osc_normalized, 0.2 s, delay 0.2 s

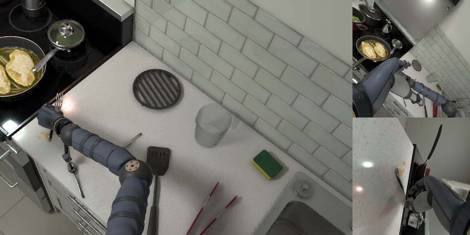R 742 -15 962, 80 -11 -59, 13 99 0, 11, tips 15 28 124, 15 65 125, 6 44 75, -10 40 66, -21 39 60. L 540 113 1337, -11 -95 -29, -97 4 25, 96, tips 15 12 123, 21 -106 124, 4 -106 125, -13 -107 122, -28 -104 102. Camera -71 -250 2300, 50 -14 -85, -7 -99 12

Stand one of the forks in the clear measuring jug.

[0.001, 0.000, -0.034, 0.000, 0.000, 0.000, 0.77, 0.000, 0.000, 0.000, 0.000, 0.000, 0.000, 0.000, 0.000, 0.000, 0.000, 0.000, 0.000, 0.000, 0.000, 0.000, 0.000, 0.000, 0.000, 0.000, 0.000, 0.000, -1.00, 0.000, 0.000, 0.000, 0.000, 0.000, 0.000, 0.000, 0.000, 0.000, 0.000, 0.000, 0.000, 0.000, 0.000, 0.000]
